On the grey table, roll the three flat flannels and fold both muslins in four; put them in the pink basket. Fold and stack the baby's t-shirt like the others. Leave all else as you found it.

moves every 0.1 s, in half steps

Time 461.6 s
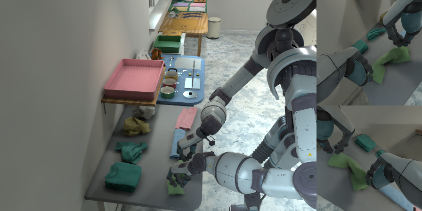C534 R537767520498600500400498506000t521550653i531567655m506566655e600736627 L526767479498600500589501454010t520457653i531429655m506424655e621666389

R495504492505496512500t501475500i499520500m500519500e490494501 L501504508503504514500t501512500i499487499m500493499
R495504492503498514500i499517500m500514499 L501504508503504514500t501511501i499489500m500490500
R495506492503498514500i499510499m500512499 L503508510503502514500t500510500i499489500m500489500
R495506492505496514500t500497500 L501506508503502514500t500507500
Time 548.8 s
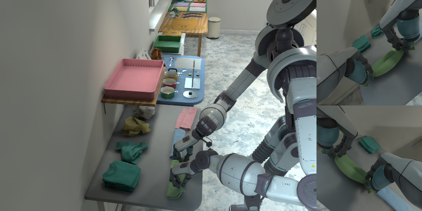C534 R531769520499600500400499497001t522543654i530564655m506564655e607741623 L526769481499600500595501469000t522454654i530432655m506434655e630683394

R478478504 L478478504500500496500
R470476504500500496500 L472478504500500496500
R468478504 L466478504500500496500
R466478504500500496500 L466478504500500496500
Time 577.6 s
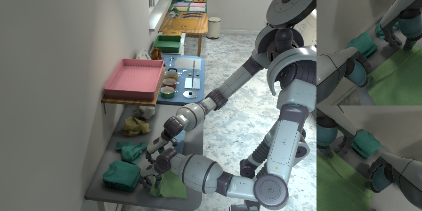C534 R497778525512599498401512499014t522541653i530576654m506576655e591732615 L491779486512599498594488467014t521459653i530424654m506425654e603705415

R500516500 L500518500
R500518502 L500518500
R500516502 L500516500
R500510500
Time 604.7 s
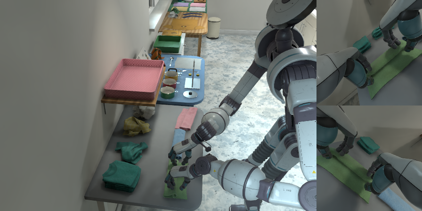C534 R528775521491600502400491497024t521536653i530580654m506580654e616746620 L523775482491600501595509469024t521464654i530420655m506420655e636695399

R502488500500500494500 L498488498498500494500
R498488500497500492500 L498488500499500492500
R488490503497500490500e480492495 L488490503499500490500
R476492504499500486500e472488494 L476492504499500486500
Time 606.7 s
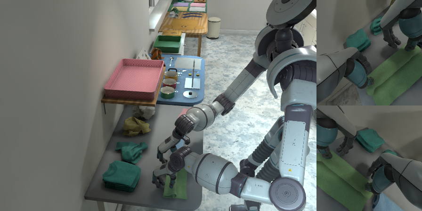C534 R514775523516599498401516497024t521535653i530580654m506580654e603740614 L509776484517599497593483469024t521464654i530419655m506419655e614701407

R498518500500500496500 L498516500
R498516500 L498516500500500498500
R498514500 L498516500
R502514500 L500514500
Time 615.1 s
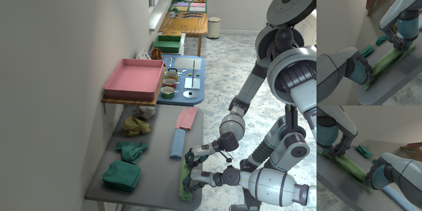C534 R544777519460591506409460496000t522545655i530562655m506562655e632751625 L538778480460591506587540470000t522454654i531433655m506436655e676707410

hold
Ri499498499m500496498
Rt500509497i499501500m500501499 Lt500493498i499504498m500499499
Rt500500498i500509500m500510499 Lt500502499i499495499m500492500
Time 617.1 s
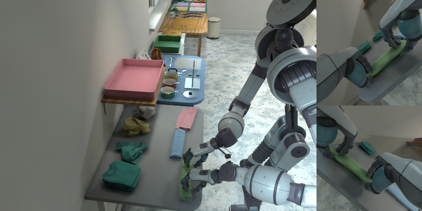C534 R546777518474597504403474497021t521537653i530578654m506579654e632751622 L541777480474597504592526469020t521462654i530422654m506422654e664697401

R502494500496500478500e485498487 L500494502496500478500
R500496500498500478500 L498496500498500478500
R500498500499500486500 L500498498
L500498498500500494500
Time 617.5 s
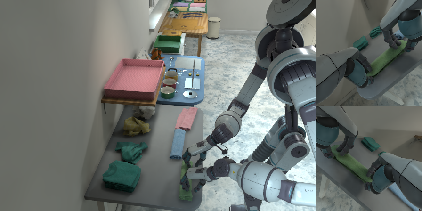C534 R547776518487599502401488497021t521537653i530578654m506579654e630751620 L541776480487599502594513469020t521462654i530422654m506422654e653689395

hold
hold
hold
R496496500500500498500t500498500i500503500m500502500 L496496500500500498500t500502500i500498500m500498500
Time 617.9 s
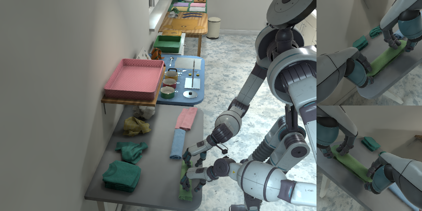C534 R547776518488599502401488497021t521537653i530578654m506579654e630751620 L542776480488599502594512469020t521462654i530422654m506422654e652689395

R494492500500500496500t500494500i500506500m500506500 L496492500500500496500t500506500i500495500m500495500
R494488500500500494500t500491500i500509500m500509500 L494488500498500496500t500509500i500492500m500491500
R496488500t500490500i500510500m500510500 L496488500500500494500t500510499i500490500m500490500
R496486500498500496500t500489500i500511500m500511500 L496486500500500494500t500511499i500489500m500489500e475476488
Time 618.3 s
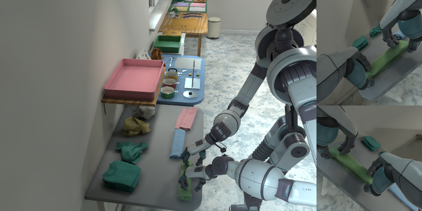C534 R546774518491600502400491497039t521528653i530587654m506588654e628751619 L541774480491600501595509469037t521471653i530414654m506413654e649687394

R494488500498500496500t500489500i500511500m500511500 L496488500t500511500i500489500m500489500
R490492503500500496500t500489500i500511500m500511500 L492492503500500496500t500511500i500489500m500489500
R490494501500500496500t500489500i500511500m500510500 L490494503t500511500i500489500m500490500
R488496501m500507500 L486494503t500509500i500492500m500492500
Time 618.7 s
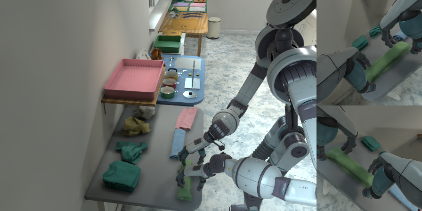C534 R545772518493600501400493497067t521515653i530602655m506602654e627750618 L539772480494600501595506469065t521484653i530399654m506399654e645684393

R486496503500500498500 L488496503500500498500
R486496503 L486496501
R488496503500500498500 L486496501500500498500
R488498503 L486498501
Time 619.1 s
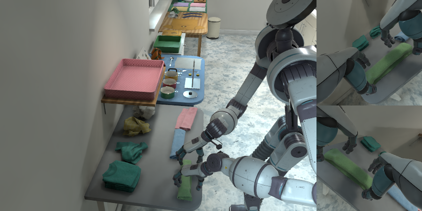C534 R542771519495600501400495497074t521511653i530606654m506606654e625750617 L537771480495600501595505469075t521490653i530395654m506394654e642685393

R486496503500500498500 L486496503500500498500
R486494501 L488496503
R488494501500500498500 L488496503500500498500
R492498501 L492498501
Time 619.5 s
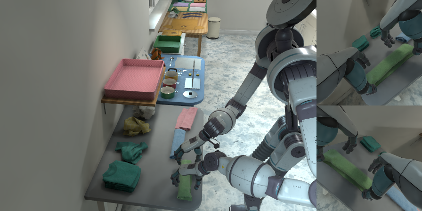C534 R540770519496600501400496497074t521511653i530606654m506606654e623749617 L534771481496600501595504469075t521490653i530395654m506394654e640685393

Re492496503
R500500500
hold
R502502500 L502502500
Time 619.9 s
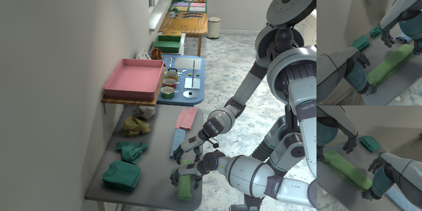C534 R539770519496600501400496497074t521511653i530606654m506606654e622749617 L534771481496600501595504469075t521490653i530395654m506394654e639685394

R498510500 L500510502
R496520502500500498500 L498518502500500498500
R496524504 L496524502
R496524504 L496524500
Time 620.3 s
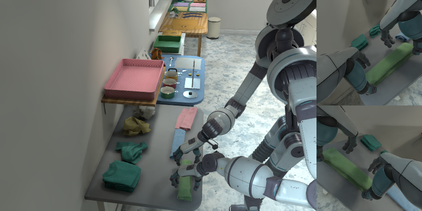C534 R539773520497600501400497497074t521511653i530606654m506606654e623749617 L534774481497600501595503469075t521490653i530395654m506394654e639688395

R496524502500500498500 L498524502500498498500
R496524502500498498500 L498524504
R498520502 L498520502
R500516502 L498518498
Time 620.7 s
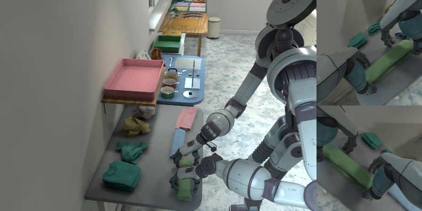C534 R538778520498600501400498496074t521511653i530606654m506606654e624749618 L533779482498600500595502470075t521490653i530395654m506394654e639692397

R500514500 L500514500
R500514500 L502514500
R500514500 L502514500
R500514500e498500506 L500512500
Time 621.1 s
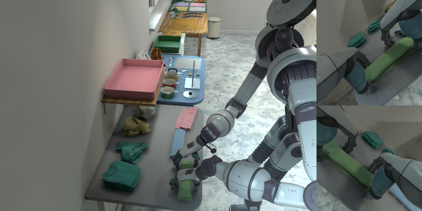C534 R538781520498600501400498496074t521511653i530606654m506606654e625749618 L533781482498600501595502470075t521490653i530395654m506394654e640694398

L500508500
hold
hold
L500500500
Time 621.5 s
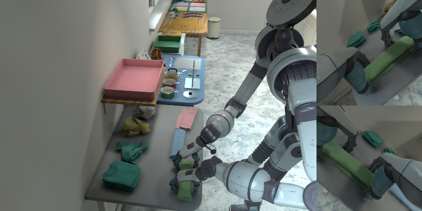C534 R538782520498600501400498496074t521511653i530606654m506606654e624749619 L533782482498600501595502470075t521490653i530395654m506394654e640695398

hold
hold
Rt501505500i500496500m500497500 Lt500494500i500504500m500503500
Rt501509500i500493500m500493500 Lt500490500i500508500m500507500
Rt500511500i500490500m500490500 Lt500488500i500510500m500510500
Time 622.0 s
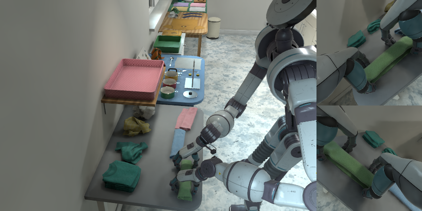C534 R538782520498600501400498496063t522517653i530600654m506601654e624749619 L533782482498600501595502470062t521483653i530401654m506399655e640695398

Rt500511500i500490500m500489500 Lt500489500i500511500m500511500
Rt500510500i500489500m500489500 Lt500490500i500511500m500511500
Rt500509500i500490500m500494500 Lt500496500i500506500m500506500
Rt500501500i500498500m500499500 Li500502500m500501500
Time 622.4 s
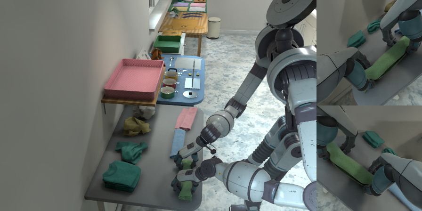C534 R538782520498600501400498496039t522529653i530587655m506589654e624749619 L533782482498600501595502470042t521473653i530412654m506411655e640695398

Rt500505499i500496500m500497500 Lt501494499i500504499m500502499
Rt500507498i500495499m500496499 Lt501493499i500505499m500503499
Rm500496499 Lt501493499
R502500500t500505499i500496499m500497499 L502500500i500503500m500503500
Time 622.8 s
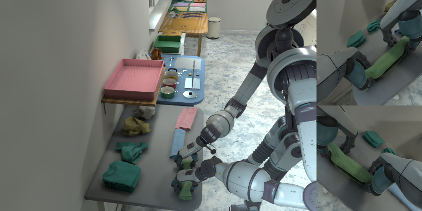C534 R538782520498600501400498496029t522535652i530583654m506585654e624749619 L533782482498600501595502470032t522467652i530416654m506413654e640695398

Lt500497499i500503500m500503500
Ri500498500m500498500 Lt500497500i500503500
Rt500502500i500498500m500498500 L502502500t500497500i500503500m500502500
R502500500 Lm500502500
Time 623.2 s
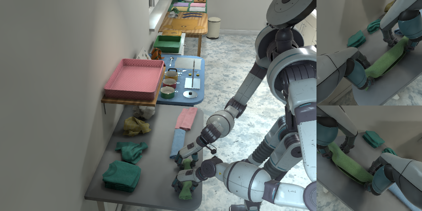C534 R538782520498600501400498496025t522537652i530581654m506583653e625749619 L534782482498600501595502470025t522463652i530419654m506416654e640695398

Rt500500501 L502500500m500502500
Rt500498501m500499501 Lt499501500
Ri500500501
R502502500 Lt499502501i500500501
Rm500499500 L502500500t500502501i500499501
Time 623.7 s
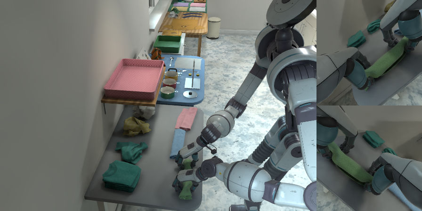C534 R539782520498600501400498496026t522535653i530581655m506582654e625749619 L534782482498600501595502470026t522465652i530419654m506418654e641694398

R502500500
Rm500499500 L502500498m500501501
R502500500t500499500 L502502498i500501500
hold
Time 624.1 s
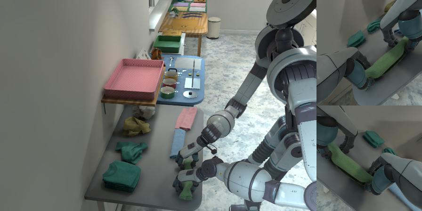C534 R539782520498600501400498496026t522535653i530581655m506581654e625750619 L534782481498600501595502470027t522466653i530419655m506418655e641694398

hold
Lm500501500
hold
Rt500503500i500498499m500499500 Lt500496499i500503499m500502499
Rt500505499i500496499m500498499 Lt500494499i500504499m500502499
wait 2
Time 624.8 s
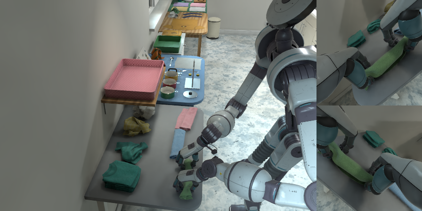C534 R539782520498600501400498496021t522538652i530578654m506580654e625750619 L534782481498600501595502470020t522462652i530422654m506420654e641694398

Rm500499500 Lm500502500
Li500502500
Lt500498500
Rt500502500 Lt500497500i500503500
Rm500499500 L500500500m500502500
R500498500 L500496500t500497499i500503499
R498492500i500498500 L498492500t500497499i500503499m500503500
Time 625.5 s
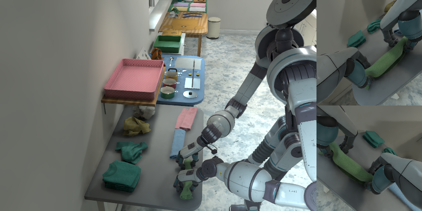C534 R539782520498600501400498496019t522539652i530578654m506579654e625750619 L534782482498600501595502470016t522460652i530424654m506423654e641694398

R498488500500500502500t500502500m500499500 L498488500500500502500t500497499
R498486500 L498486500
R500486500i500498500m500498500 L500486500
R498484500500500502500t500503500 L498484500500500502500
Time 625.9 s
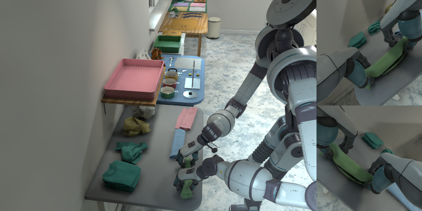C534 R539779520497600501400497496018t522539652i530577654m506578654e625749619 L534779481497600501595503470014t522459652i530425654m506424654e641693397

R496484500i500497500m500498500 L496484502
R494478502500500504500t500503499i500497499m500498500 L494478502500500502500i499502500
R492474503t500504499i500496499m500498500 L490474501500500504500
R490472503500500504500 L490472501500500504500t499497500
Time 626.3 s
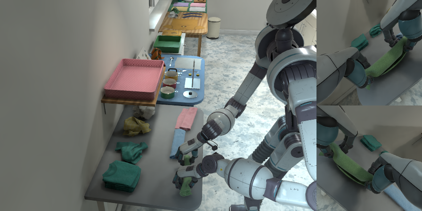C534 R537774520495600501400495496015t522541652i530575654m506576654e624749619 L532775482495600501595505470014t522459652i529425654m506424654e641691396

R490472501m500498499e484494499 L490474501500500504500i500503499
R490472501500500504500e484494501 L490472501500500504500m500501499
R490474501e486494499 L490474501500500504500t500496499i500503499m500502499
R492474501502500504500m500499500e490496497 L490474501
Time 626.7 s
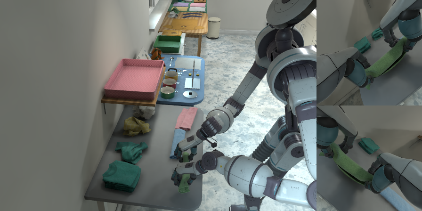C534 R535769520493600501400493496014t522541653i530575654m506576654e621748619 L530769482492600501595508470013t522458653i529426654m506425654e640689395

R492478501e490496499 L492478503500500502500
hold
hold
hold
R500498500
